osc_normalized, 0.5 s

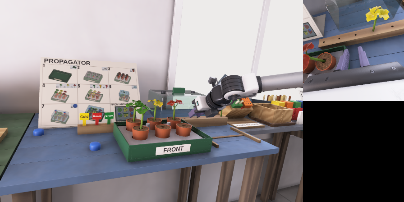R 835 116 87, 76 18 -62, 23 -97 -1, 26. Base. Camera 82 436 301, 96 -17 -21, -16 -98 8

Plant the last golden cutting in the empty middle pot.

[0.356, -0.377, -0.056, 0.000, 0.000, 0.000, 0.53, 0.000, 0.000, 0.000]
